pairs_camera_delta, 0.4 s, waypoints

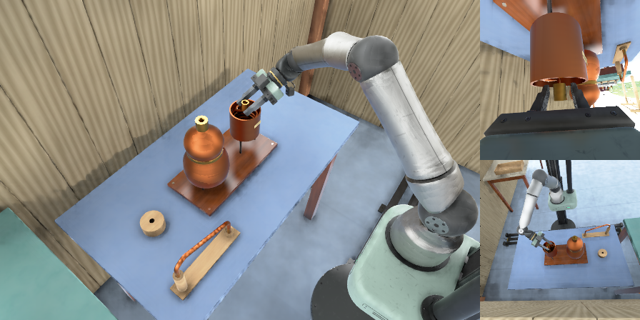R 14 -172 1081, -75 63 20, 44 70 -56, 42. Camera 1672, 1 -63 -78

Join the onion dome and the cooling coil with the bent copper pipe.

position x=+43 y=-27 z=-20 rotation rx=+0.8 ry=+0.8 rz=-1.7
